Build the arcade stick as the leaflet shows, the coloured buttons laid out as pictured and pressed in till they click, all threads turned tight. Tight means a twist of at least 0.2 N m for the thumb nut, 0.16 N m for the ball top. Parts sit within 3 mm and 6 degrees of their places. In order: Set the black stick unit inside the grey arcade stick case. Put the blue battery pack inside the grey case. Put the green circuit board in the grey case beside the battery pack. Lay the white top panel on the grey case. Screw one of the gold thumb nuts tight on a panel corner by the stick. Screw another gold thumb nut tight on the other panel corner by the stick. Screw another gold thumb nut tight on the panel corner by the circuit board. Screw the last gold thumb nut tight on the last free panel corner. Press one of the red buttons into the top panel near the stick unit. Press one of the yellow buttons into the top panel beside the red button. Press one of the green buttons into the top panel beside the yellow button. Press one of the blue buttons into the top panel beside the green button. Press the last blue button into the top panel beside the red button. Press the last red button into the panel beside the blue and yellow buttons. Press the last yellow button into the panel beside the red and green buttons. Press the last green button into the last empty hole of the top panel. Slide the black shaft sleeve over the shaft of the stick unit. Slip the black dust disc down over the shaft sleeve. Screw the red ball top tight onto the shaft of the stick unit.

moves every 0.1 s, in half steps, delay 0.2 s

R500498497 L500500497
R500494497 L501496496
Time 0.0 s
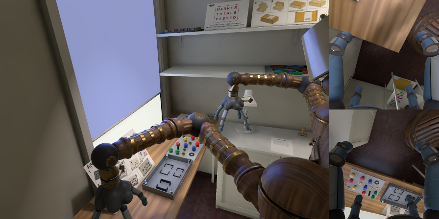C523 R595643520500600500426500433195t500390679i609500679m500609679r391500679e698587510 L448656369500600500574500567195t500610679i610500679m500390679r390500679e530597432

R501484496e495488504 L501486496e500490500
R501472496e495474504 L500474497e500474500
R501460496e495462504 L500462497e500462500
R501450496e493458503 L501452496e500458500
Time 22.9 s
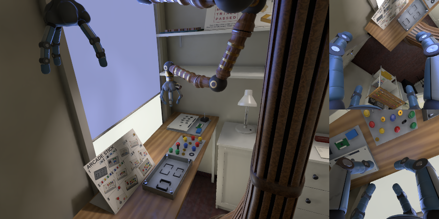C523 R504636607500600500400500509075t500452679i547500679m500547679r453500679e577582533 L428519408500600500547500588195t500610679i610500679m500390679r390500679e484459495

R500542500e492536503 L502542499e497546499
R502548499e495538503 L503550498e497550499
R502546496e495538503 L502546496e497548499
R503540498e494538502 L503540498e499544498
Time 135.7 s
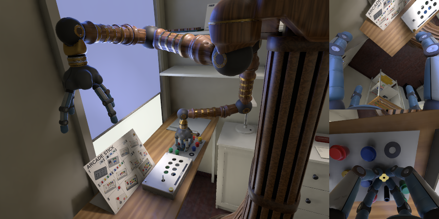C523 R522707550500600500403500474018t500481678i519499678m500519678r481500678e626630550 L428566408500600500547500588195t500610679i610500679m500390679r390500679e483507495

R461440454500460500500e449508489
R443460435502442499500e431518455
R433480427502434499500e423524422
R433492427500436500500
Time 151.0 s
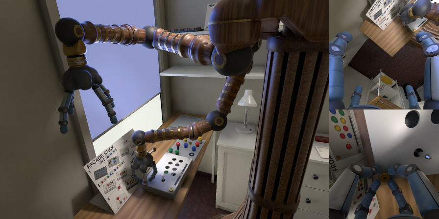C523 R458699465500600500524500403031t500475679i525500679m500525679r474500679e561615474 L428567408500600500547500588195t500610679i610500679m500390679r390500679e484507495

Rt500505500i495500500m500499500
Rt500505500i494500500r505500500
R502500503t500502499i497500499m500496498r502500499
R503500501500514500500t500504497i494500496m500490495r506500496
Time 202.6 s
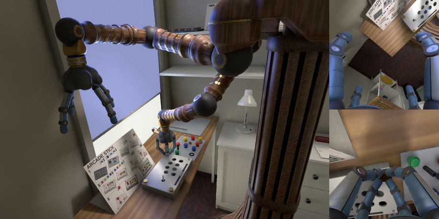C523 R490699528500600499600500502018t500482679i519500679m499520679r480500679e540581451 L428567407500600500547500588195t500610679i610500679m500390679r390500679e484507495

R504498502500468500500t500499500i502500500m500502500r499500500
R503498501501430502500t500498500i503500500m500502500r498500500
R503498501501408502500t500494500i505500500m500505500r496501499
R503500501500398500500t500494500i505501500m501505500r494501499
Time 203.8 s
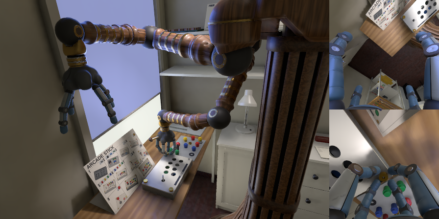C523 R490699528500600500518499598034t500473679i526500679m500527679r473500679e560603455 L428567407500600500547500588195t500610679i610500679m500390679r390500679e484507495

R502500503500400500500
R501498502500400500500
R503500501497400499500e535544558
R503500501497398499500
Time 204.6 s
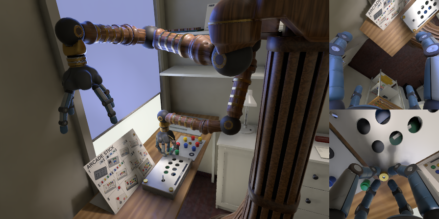C523 R489699528500600501402500519034t500473679i526500679m500527679r473500679e582626479 L428567407500600500547500588195t500610679i610500679m500390679r390500679e483507495

R503500501498400501500e517520564
R504500502498398501500
R503500501498400501500t500503500i498500500m500497500r502500500
R504500502498418501500t500506500i495500500m500495500r504500500e502504528
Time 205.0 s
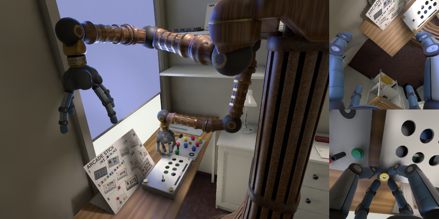C523 R490699528501600501416501445034t500473679i526500679m500527679r473500679e589632494 L428567408500600500547500588195t500610679i610500679m500390679r390500679e483507495

R503498501498438501500m500495500r504500500
R503498501498466501500t500506500i495500500m500495500r505500500
Rt500506500i495500500m500494500r505500500
R503500501500500500500t500506500i495500500m500499500r505500500
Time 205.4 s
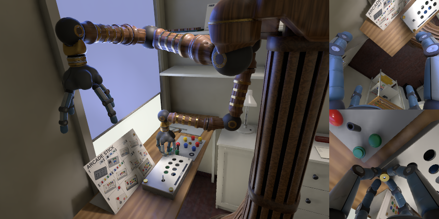C523 R490699528500600500465500406025t500478679i523500679m500523679r476500679e591633502 L428567408500600500547500588195t500610679i610500679m500390679r390500679e483507495

R503500501500500500500t500501499i500500499r505500500
Rt500504497i495500497m500494497r503500498
R502500499500504500500t500507496i491499495m500488495r507500496
R502500499500522500500t500508496i489500495m500487494r508500495
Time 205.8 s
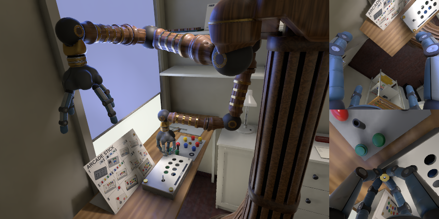C523 R490699529500600500470500405021t500482680i521501680m500523680r480500680e591633503 L428567407500600500547500588195t500610679i610500679m500390679r390500679e483507495

R503500501500544500500m500489495
R503498501500570500500t500508496m499489495e487494467
R503498501500592500500t500509495i488501494m499488494r509501495
R502500499500602500500t500510495i487500493m499486493r510500494e478484443
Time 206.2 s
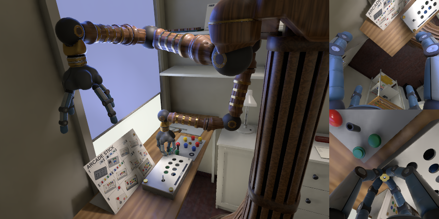C523 R490699528500600500455500411019t500482679i520500679m500521679r481500679e591633502 L428567408500600500547500588195t500610679i610500679m500390679r390500679e483507495

R502498499502604499500
R502498499502602499500e467472426
R500498500501602502500i487501494r510501495
R500498500501604502500e457464423
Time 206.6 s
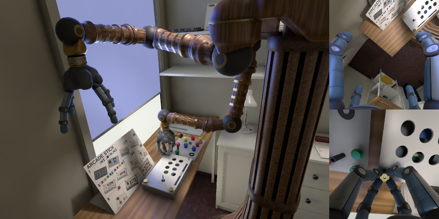C523 R490699528500600500407500464019t500482679i520500679m500520679r481499678e587631491 L428566408500600500547500588195t500610679i610500679m500390679r390500679e483507495

R500498500502604499500
R501498502502602499500
R499498503503602501500
R499498503503604501500
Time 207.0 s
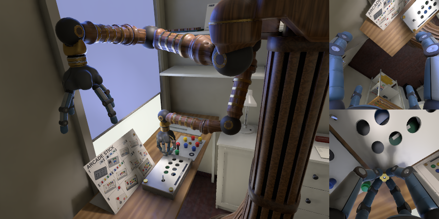C523 R490699528500600499408501540018t500482679i520500679m499520679r481499678e579623475 L428567407500600500547500588195t500610679i610500679m500390679r390500679e483507495

R501498502503604501500e441442446
R502498503503602501500i488500494m502488494r511502494
R501498504500602500500
R501498504500602500500
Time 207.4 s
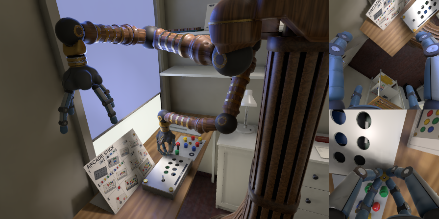C523 R490699528500600500462501593018t500482679i519501679m499520679r481499678e569612462 L428567407500600500547500588195t500610679i610500679m500390679r390500679e484507495

R502498503503602501500
R502498503503602501500
R502498503502602499500
R502498503502602499500
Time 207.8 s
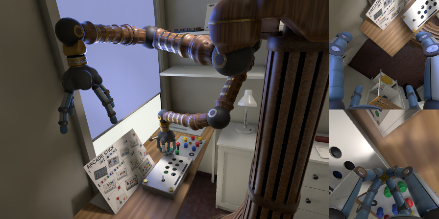C523 R490699528500600499538501593018t500482679i519500679m500520679r480499678e557600454 L428567407500600500547500588195t500610679i610500679m500390679r390500679e484507495

R502498503502602499500
R503498505502602499500
R504498502500600500500t500508496i491499495m501490495r509501495
R504498502500584500500t500503498i496500498m500496498r504500498
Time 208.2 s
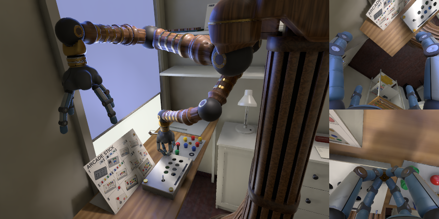C523 R489699528500600499592500539018t500482679i519500679m500520679r480500678e546587451 L428567407500600500547500588195t500610679i610500679m500390679r390500679e484507495

R504498502502560499500t500499500i501500500m500501500r499500500
R504498502502520499500t500499500i501500500m500501500r499500500
R504498502500480500500t500499500i502500500m500502500r499500500
R503500501500440500500t500498500i503500500m500502500r498500500
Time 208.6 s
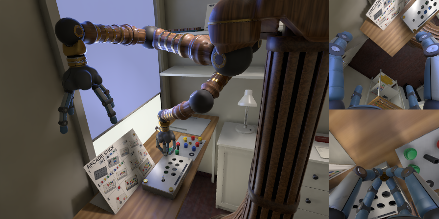C523 R490699528500600500597500478020t500481680i520500679m500521679r479499679e537577451 L427567408500600500547500588195t500610679i610500679m500390679r390500679e484507495

R503500501500410500500t500494499i505500500m500505500r496500499
R503498501500396500500t500493499i505500500m500505500r493501499
R503500498498394501500t500495498i504500500r495501500
R503500498498394501500t500499499
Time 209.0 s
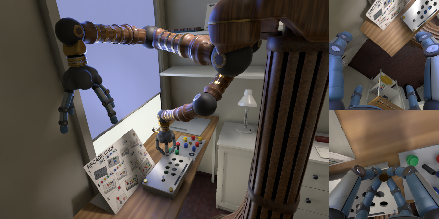C523 R490699529501600500599499517028t500476680i523500679m500524679r476499679e542583451 L428567408500600500547500588195t500610679i610500679m500390679r390500679e484507495

R503500501498396501500r501500501
R503500501498396501500t500501500
R503500501498396501500
R503500501498396501500
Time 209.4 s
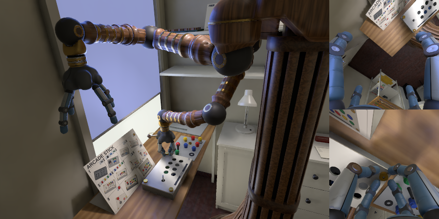C523 R490699528501600500556499583035t500472679i527500679m500527679r472500679e554596452 L428567407500600500547500588195t500610679i610500679m500390679r390500679e484507495

R503500501498396501500
R503500501498396501500
R504500502498396501500
R503500501498396501500
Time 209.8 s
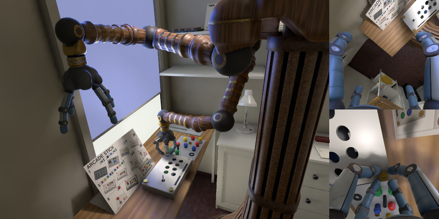C523 R490699528500600501480499598035t500473678i527500679m500527679r473500679e566609459 L428567408500600500547500588195t500610679i610500679m500390679r390500679e484507495

R501498502497396499500
R502498503499396498500e533542567
R504500502498396501500
R503500501498396501500
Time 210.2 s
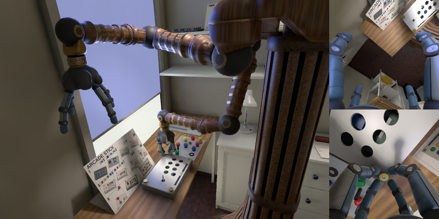C523 R490699528500600501416500554035t500473678i527500679m500527679r473500679e577621472 L428567407500600500547500588195t500610679i610500679m500390679r390500679e484507495

R503500501498396501500e526532574
R503500501497396499500
R504500502497396499500e517518564
R504500502498398501500
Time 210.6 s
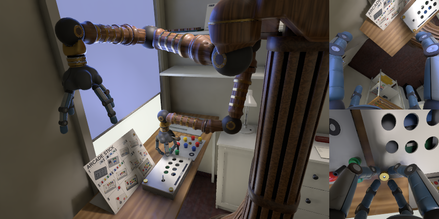C523 R490699528500600501403501477035t500473678i527500679m500527679r473500679e586630487 L428567408500600500547500588195t500610679i610500679m500390679r390500679e483507495

R503500501498400501500t500501501i497500500m500497500r503500500e508508543
R503500501498422501500t500504501i494500500m500494500r506500500
R503500501498450501500t500505500
R503500501498474501500t500506500i494500500m501494500r507500500
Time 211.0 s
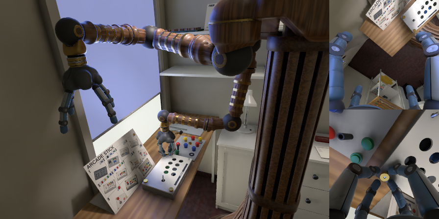C523 R490699528500600501448501415034t500473679i526500679m499526679r474500679e591633501 L428567408500600500547500588195t500610679i610500679m500390679r390500679e483507495

R503500501t500506500i497499500m501497500r507500500
Rt500505499i500500499m501500499r507500499
Rt500502499i496500499m501496499r505500498
R503502501500504500500t500504497i491500496m500491496r510500494
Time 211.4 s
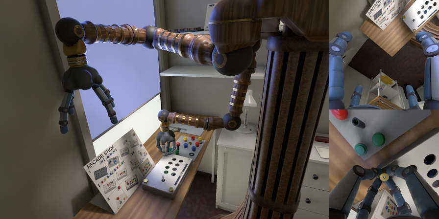C523 R490699528500600500471500404022t500479680i521500680m499521680r479500681e591634503 L428567407500600500547500588195t500610679i610500679m500390679r390500679e483507495

R503500501500522500500t500509495i483499492m500483492r516500490
R504500502500546500500t500514492i477500487m500477487r524500485e489496476
R503500501500570500500t500515492i476501486m500477486r525499484
R503500501502588499500e482490456
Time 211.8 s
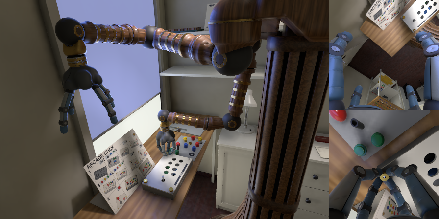C523 R489699528500600500464500407020t500481679i520500679m500520679r480500680e591633503 L428567408500600500547500588195t500610679i610500679m500390679r390500679e483507495

R504500502502596499500m500478487r525494485e477484445
R504500502500598500500i477502487m500479488r525490485
R504500502500596500500i477503487r524484485e469476434
R504500502500596500500r523479486
